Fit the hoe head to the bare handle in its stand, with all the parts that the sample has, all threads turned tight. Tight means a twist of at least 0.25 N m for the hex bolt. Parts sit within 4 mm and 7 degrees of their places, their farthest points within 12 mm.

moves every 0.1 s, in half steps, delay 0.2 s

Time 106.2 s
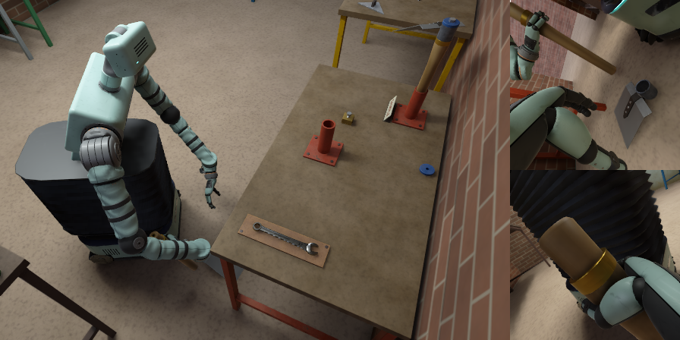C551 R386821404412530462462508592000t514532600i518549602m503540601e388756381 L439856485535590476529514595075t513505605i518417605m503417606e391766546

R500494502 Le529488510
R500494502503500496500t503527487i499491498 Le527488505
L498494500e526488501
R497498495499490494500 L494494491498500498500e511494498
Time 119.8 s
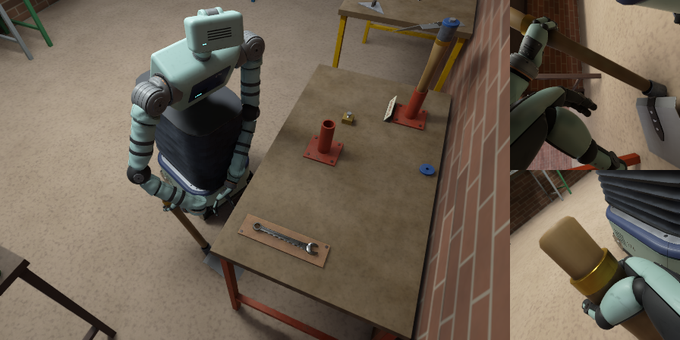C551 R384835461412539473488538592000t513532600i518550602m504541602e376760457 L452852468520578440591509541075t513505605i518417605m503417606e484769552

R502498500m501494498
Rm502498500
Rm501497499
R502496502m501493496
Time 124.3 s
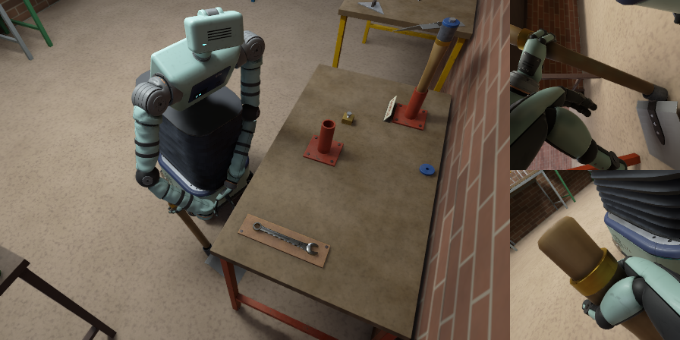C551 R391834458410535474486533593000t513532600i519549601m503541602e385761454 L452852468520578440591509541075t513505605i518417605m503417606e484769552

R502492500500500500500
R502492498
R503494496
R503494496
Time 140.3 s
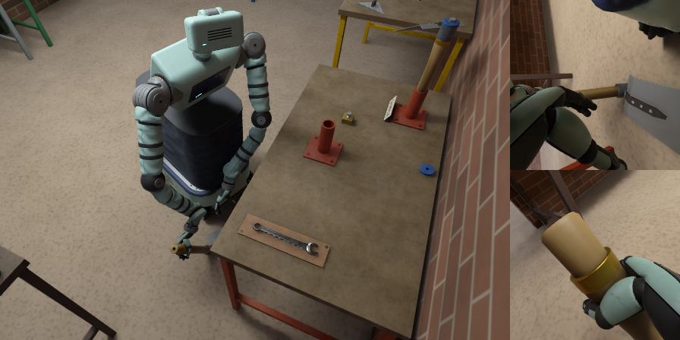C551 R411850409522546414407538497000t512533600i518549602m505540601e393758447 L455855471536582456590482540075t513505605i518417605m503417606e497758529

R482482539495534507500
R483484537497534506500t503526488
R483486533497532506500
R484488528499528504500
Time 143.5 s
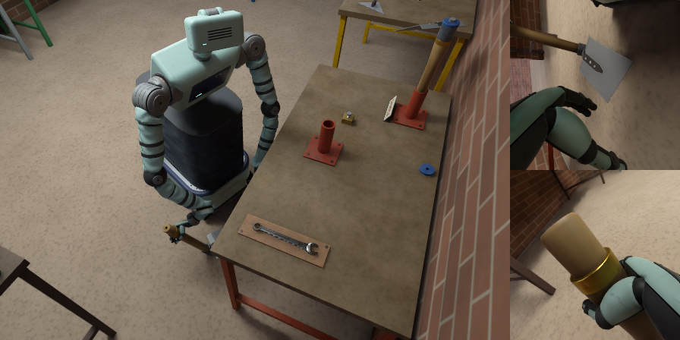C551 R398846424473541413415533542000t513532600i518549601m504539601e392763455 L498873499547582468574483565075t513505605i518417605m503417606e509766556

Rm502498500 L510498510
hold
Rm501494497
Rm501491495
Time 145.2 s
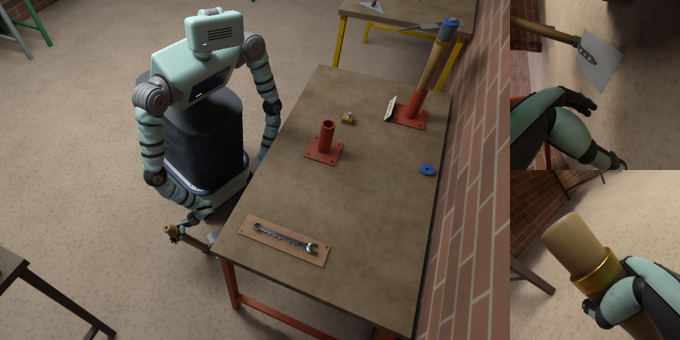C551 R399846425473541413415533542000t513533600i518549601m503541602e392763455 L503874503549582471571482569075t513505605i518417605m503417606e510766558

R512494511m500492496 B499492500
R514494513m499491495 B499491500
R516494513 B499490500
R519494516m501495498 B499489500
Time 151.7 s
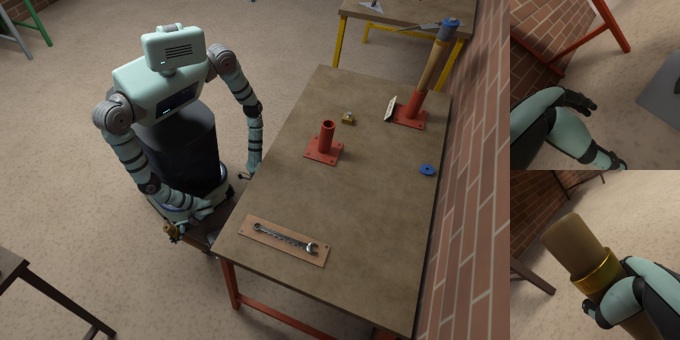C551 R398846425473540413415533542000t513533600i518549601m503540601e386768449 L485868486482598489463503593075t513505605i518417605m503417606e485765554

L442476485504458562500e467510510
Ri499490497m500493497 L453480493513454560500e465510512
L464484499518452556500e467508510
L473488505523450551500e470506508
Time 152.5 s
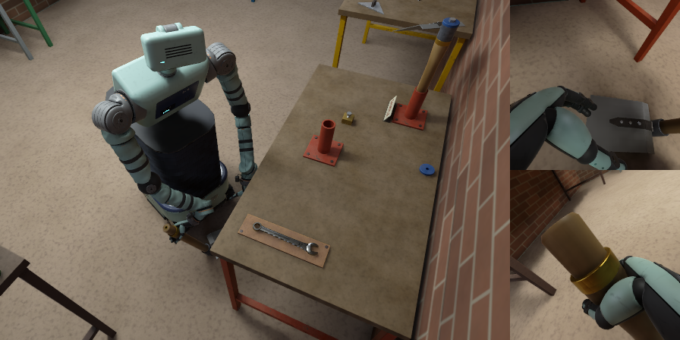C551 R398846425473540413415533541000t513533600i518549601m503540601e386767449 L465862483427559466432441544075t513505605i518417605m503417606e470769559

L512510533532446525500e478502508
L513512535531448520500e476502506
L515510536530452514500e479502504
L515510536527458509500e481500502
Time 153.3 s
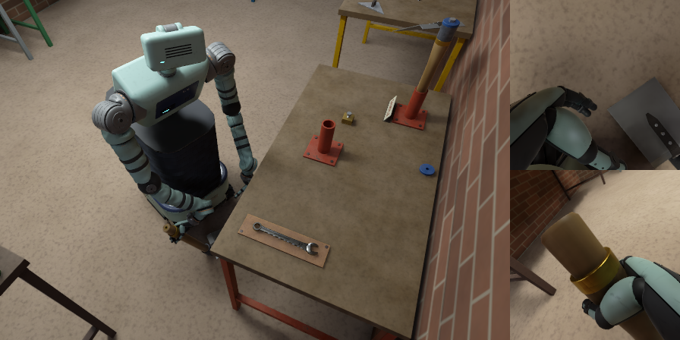C551 R398846425473540413415533542000t513533600i518549601m503540601e386767449 L470866496443559442449420468075t513505605i518417605m503417606e461769562

L504498511506492499500
L502498502502496500500
L500498500
hold
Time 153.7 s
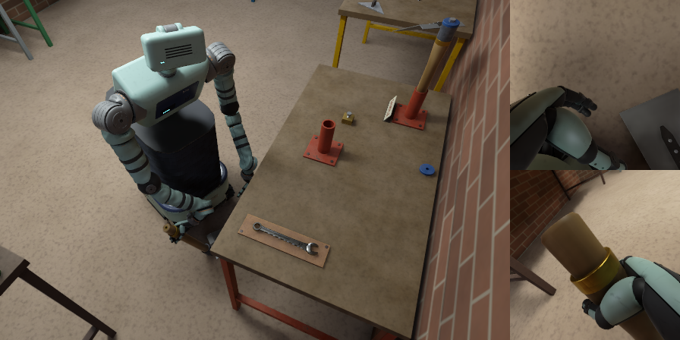C551 R398846425473540413415533542000t513533600i518549601m503540601e386767449 L472868500450563441456423454075t513505605i518417605m503417606e459769563

hold
R498496500 Lt500497500i500503500m501503500
Lt500492500i500505500m501508500
R494498499503500494500 Lt500491500i500505500m500509500
R490500498503500493500 Lt499496500i500505500m500504500
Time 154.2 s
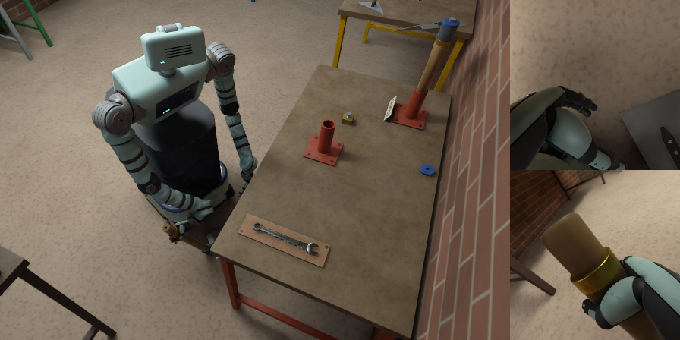C551 R398846424473540413415533542000t513533600i518549601m503540601e385768449 L472868500451563440456423454069t513501605i518420605m504420606e459769563

R491500496504498491500 Lt499497500i500505500m500503500
R491500496 Lt500498500i500502500
R494500497503500494500 Lt500489500i500506501m500504500
R496498499 Lt500501500i500501500m500500499
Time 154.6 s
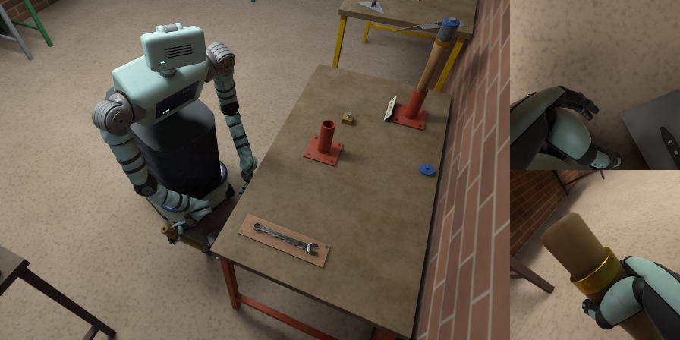C551 R396847423475542413416536541000t513533600i518549601m503540601e382768447 L472868500451563440456423454058t513496605i518426605m504426606e459769563

R498496502503500496500 Lt500492500i500507500m500504500
R498496500 Lt500504500i500499500m500499500
hold
Li500497500
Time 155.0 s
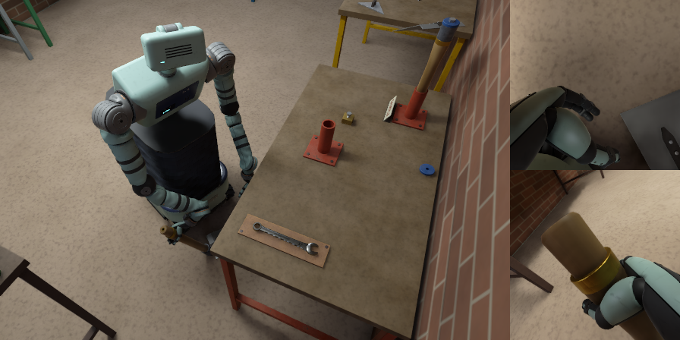C551 R396847423475543413417536542000t513533600i518549601m503540601e381768447 L472868500451563440456423454048t513490605i518430606m504428605e459769562

hold
R502496502 B500500499
R504496503503498496500 B501500496
R505496505503496496500 B503501493
R507496505501496496500 B504502491
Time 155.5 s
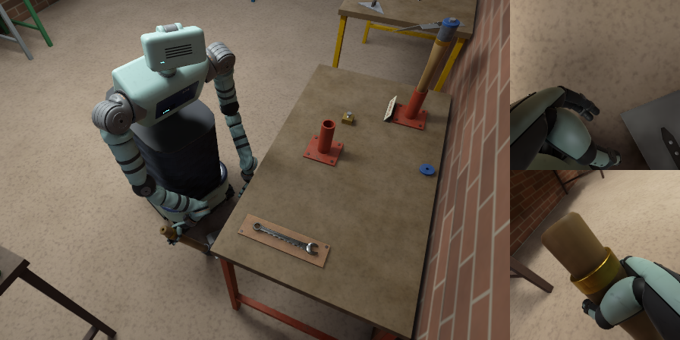C551 R396847423475543413417536542000t513532600i518549601m503540601e381768447 L472868499450563441456423454055t513495605i518427606m504427605e460769562

R511496506501496496500 B504502489
R513496507503494496500 B504502486
R515496509503494496500 B505502484
R515496509501492496500 B506502483
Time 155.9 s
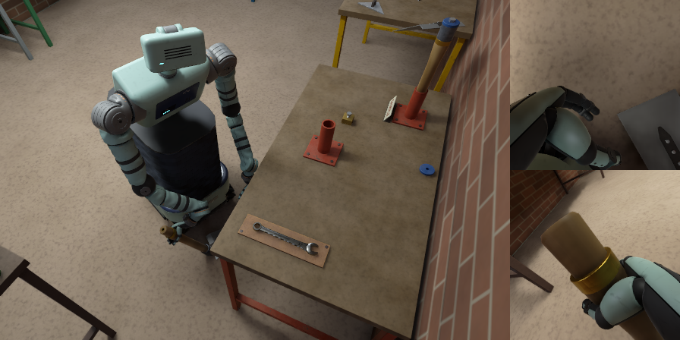C551 R396847423476543413417536542000t513533600i518549601m503540601e381768447 L473868497449563442455423455055t513495605i518427606m504427605e462769560

R517496509501492496500 B507503481
R517496509503492496500 B507503479
R518496512503492496500 B508503478
R518496512503492496500 B508503478
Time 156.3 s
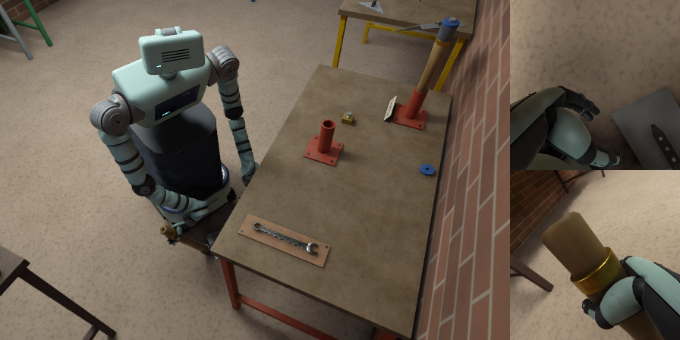C551 R396847423476543413417536541000t513532600i518549601m503540601e380768448 L473868490445563445452423458055t513495605i518427606m504427605e466769553

R518496512503490496500 B508503478
R518496512501490496500 B508503478
R518496512501492496500 B508503478
R518496512503492496500 B507503478
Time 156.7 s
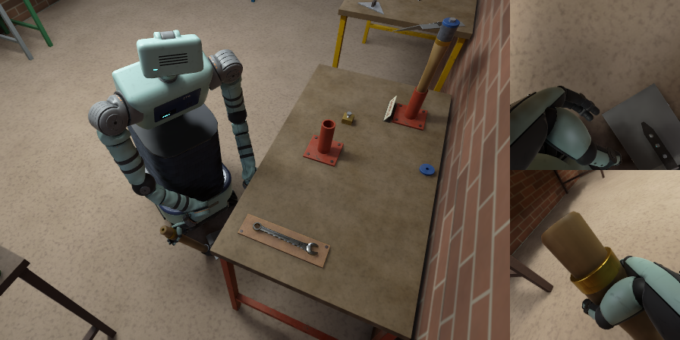C551 R396847423476543413416536541000t513533600i518549601m503540601e380768449 L473868482442563449449423462055t513495605i518427606m504427605e471769545

R518496510503492496500 B507503479
R517496509503492496500t503526487i499489496 B507503481
R515496509503494496500 B506502483
R513496509503494496500 B505502484
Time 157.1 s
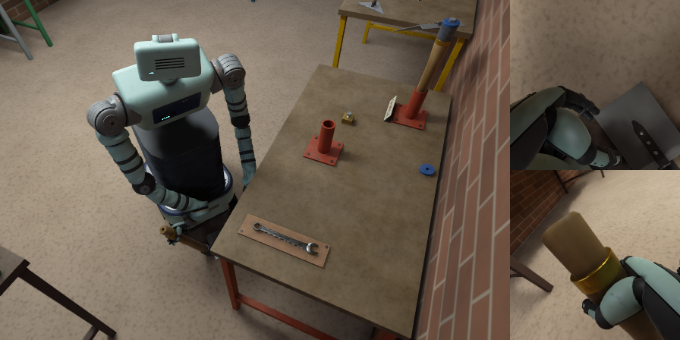C551 R396847423476543413417536542000t513533600i518549601m503540601e380768449 L472868476439563453447423465055t513495605i518427606m504427605e474769540

R511496508501494496500 B505502486
R509496506501496496500 B504502489
R507496505503496496500 B503501491
R505496505 B502501493
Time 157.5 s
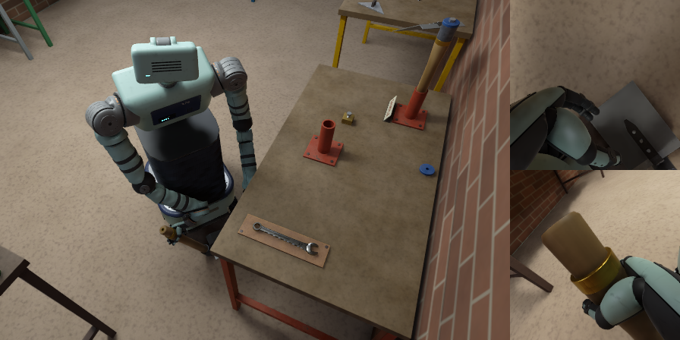C551 R396847423476543413417537541000t513533600i518548601m503540601e380768450 L472868470436563456445423468055t513495605i518427606m504427605e476769534

R504496503 B501501496
hold
hold
R498496500501500496500
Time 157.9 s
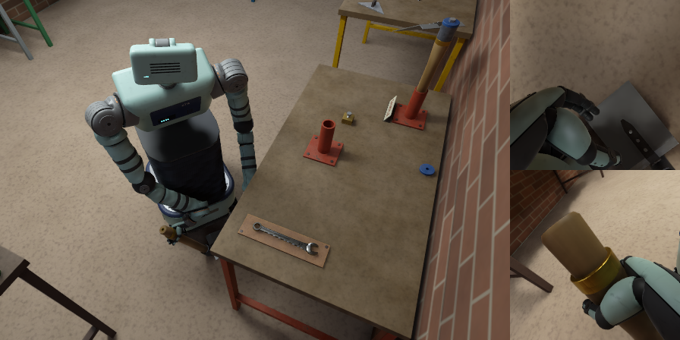C551 R395847423475543413417537542000t513533600i518548601m503540601e380768450 L471868468435563457445423469055t513495605i518427606m504427605e477769532

hold
R496498499503500496500
R493500497505500495500
R487502493505500493500
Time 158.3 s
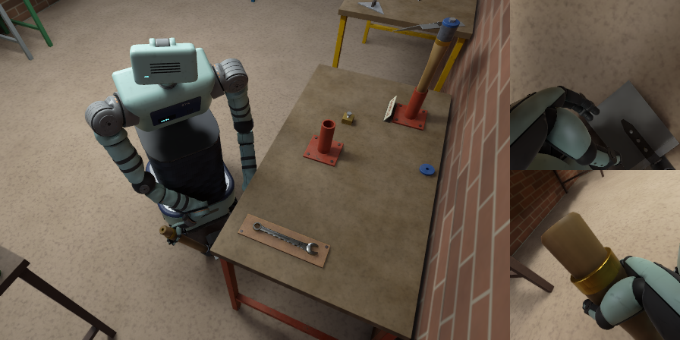C551 R395847423476543413417537542000t512533600i518548601m503540601e380768450 L471868468435563457445423469055t513495605i518427606m504427605e477769532

R482504490506500491500
R478508490506500489500
R474512489507500485500
R470516486509500483500
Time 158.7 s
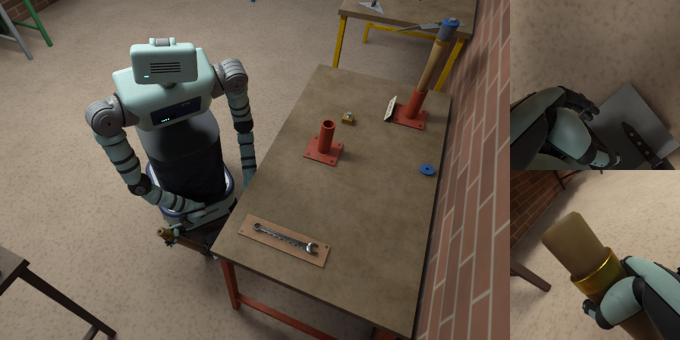C551 R392849421477546414418538543000t513533600i518548601m503540601e376768448 L471868468435563457445423469055t513495605i518427606m504427605e477769532

R470516486509500483500
R472516486507500485500
R476516489507500485500i499491497m501493497
R480514490505500487500
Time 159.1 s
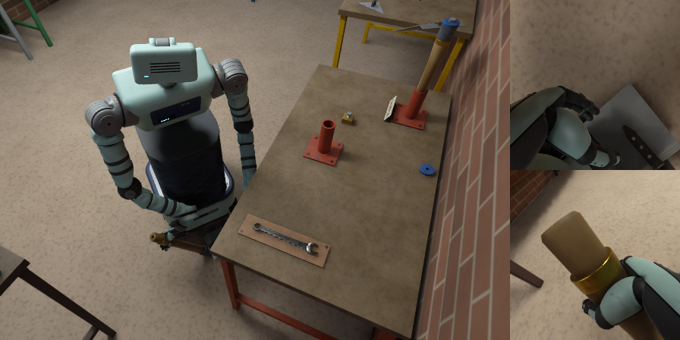C551 R385853418482553417422544545000t513533600i518548601m503540601e366768443 L471868468435563457445423469055t513495605i518427606m504427605e477769532

R483510493504500489500
R489506494504500491500m502492496
R491504494
R496500497501500494500
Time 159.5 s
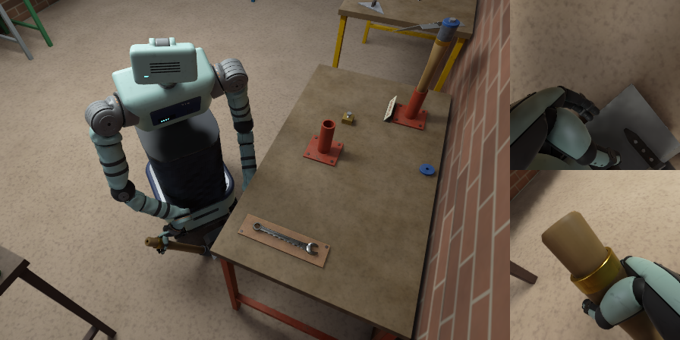C551 R382856416486557419425548546000t513533600i518548601m503540602e362767440 L471868468436563457445423469055t513495605i518427606m504427605e477769532

R498498500
hold
hold
hold
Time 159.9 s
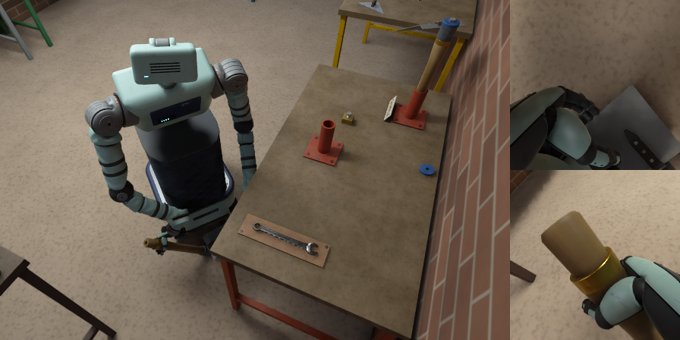C551 R381857416487557419426549546000t513533600i518548601m503540601e361767440 L471868468436563457445423469055t513495605i518427606m504427605e477769532

hold
R498498500502502498500
R498500498504502499500
R496500497505502497500
R495504495507504497500
R492506490509506496500
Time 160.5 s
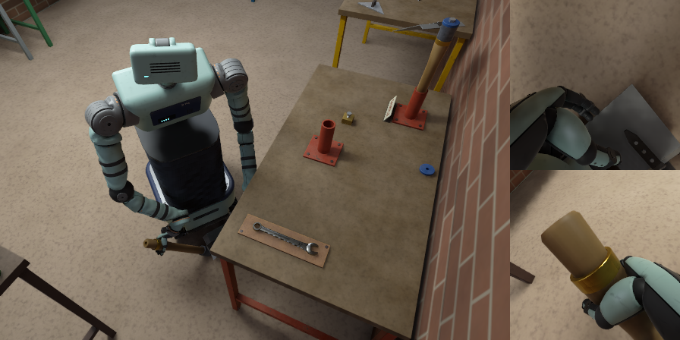C551 R381857416486558420426548548000t513533600i518548601m503540601e361766440 L471868468436563457445423469055t513495605i518427606m504427605e477769532

R491510486509502494500
R487514481510496490500
R485516483509494487500
R483518484507496487500
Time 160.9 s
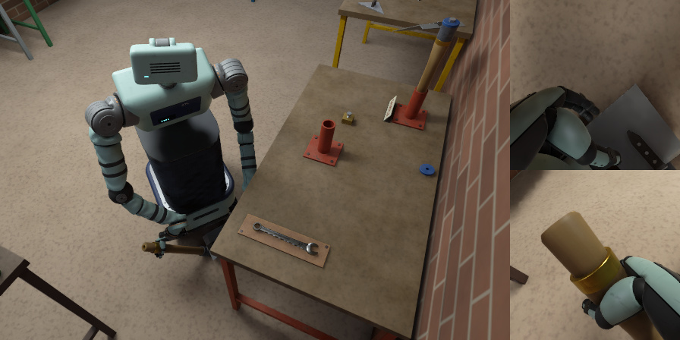C551 R379861413487564424429547552000t513533600i518548601m503540601e360765437 L471868468436563457445423469055t513495605i518427606m504427605e477769532

R484516487506498489500
R485514491506498489500
R489510494
R493506497503500494500
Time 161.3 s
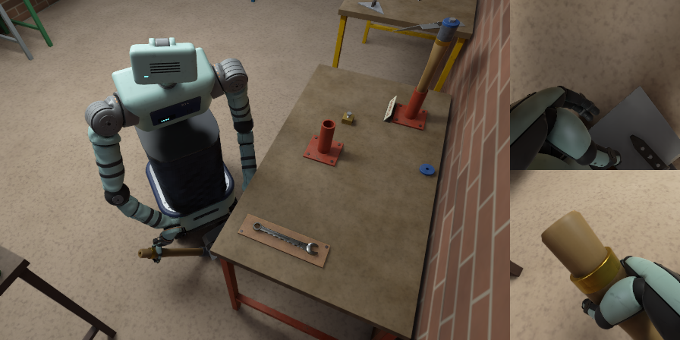C551 R376865409493568427431550552000t514532600i518548601m503540601e358764435 L471868468436563457445423469055t513495605i518427606m504427605e477769532

Rt502526487m501494497
R498498502
hold
Rm499495499
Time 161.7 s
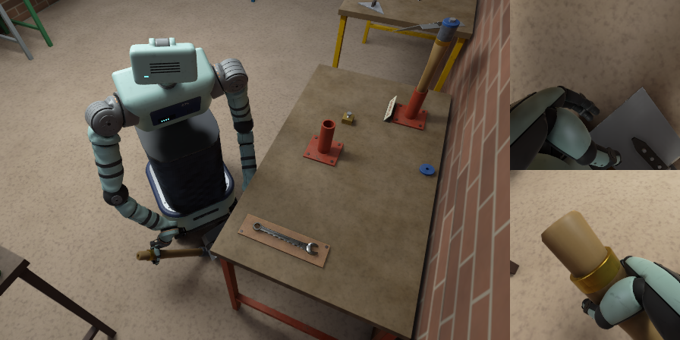C551 R375866409495569428432551553000t514532600i518548601m505540601e357764435 L471868468436563457445423469055t513495605i518427606m504427605e477769532

hold
hold
R500498500t502526487i499491498m501492496
R500498500501500496500m501491495
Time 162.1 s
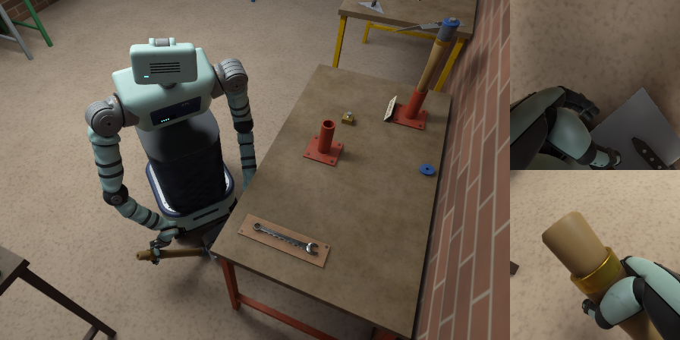C551 R374867409495569428432551553000t513532600i517548601m503541603e357764435 L471868468436563457445423469055t513495605i518427606m504427605e477769532

R498500500
R496502499501500494500
R492506498503500493500
R488510498503500493500i500489496m500493497
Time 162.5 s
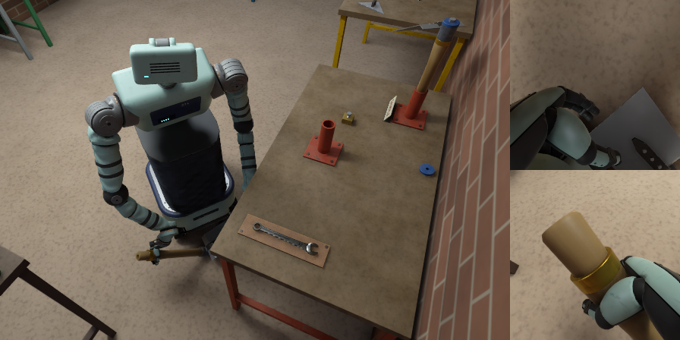C551 R374867409496569428433552553000t513532600i517549602m504540602e357764435 L471868468436563457445423469055t513495605i518427606m504427605e477769532

R487512495504500491500
R485516495506500489500m500494497
R483518495506500489500m498495498
R483518495506500489500
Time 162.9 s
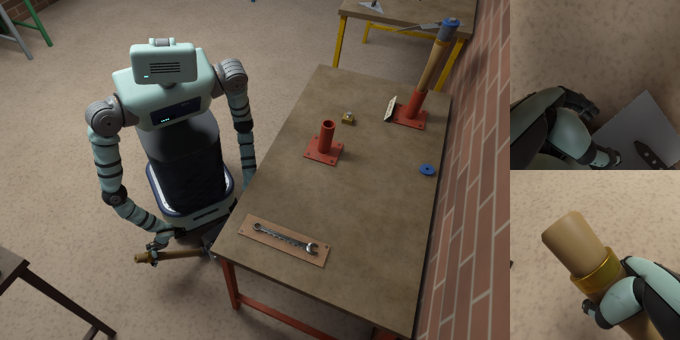C551 R372870408499571429436554554000t513532600i517548601m506540602e356764434 L471868468436563457445423469055t513495605i518427606m504427605e477769532

R485520495506500489500
R487518495506500489500i500491497m500492496
R491514496506500491500
R493510497503500493500
